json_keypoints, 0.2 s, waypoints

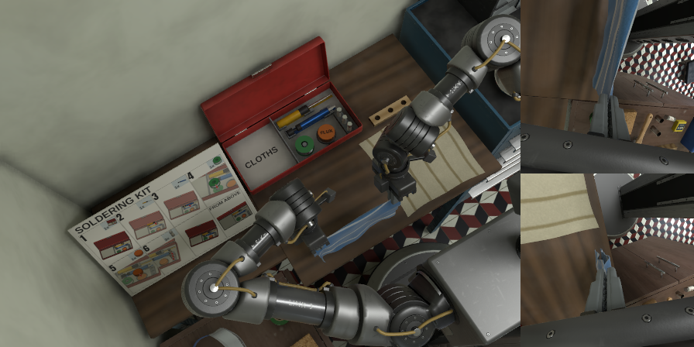R 312 89 161, -28 6 -96, -96 -1 28, 2. L 310 311 161, -28 -8 -96, -96 -2 28, 2. Base. Camera 76 415 1428, 35 -6 -94, -49 -86 -13
{"right": {"points": [345.4, 81.1, 275.7, 322.8, 89.1, 157.5, 301.3, 88.8, 163.8]}, "left": {"points": [343.8, 320.3, 276.3, 299.3, 310.7, 164.7, 320.8, 311.1, 158.3]}, "base": [0.0, 0.0, 0.000]}

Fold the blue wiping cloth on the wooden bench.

{"right": {"points": [364.5, 81.4, 252.5, 341.1, 89.3, 134.7, 321.8, 89.0, 140.2]}, "left": {"points": [361.6, 320.3, 253.5, 319.1, 310.9, 141.1, 339.7, 311.3, 135.4]}, "base": [0.0, 0.0, -0.001]}
